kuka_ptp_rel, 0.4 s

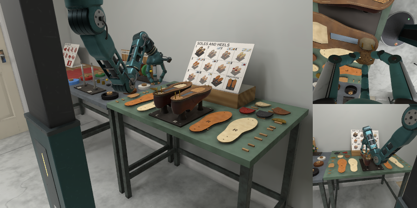R joints -22 27 112 -26 -105 -156, 503 118 204, 0 -2 -100, -95 30 0, 35, tips 0 -23 152, 23 13 152, -24 14 153. Torso joints 732. Base. Camera -367 -828 553, 63 69 -35, 72 -69 -6

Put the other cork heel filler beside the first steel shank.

PTP_REL {A1 2.39, A2 -1.96, A3 1.12, A4 1.35, A5 1.61, A6 -1.39}
GRIP(20.5)
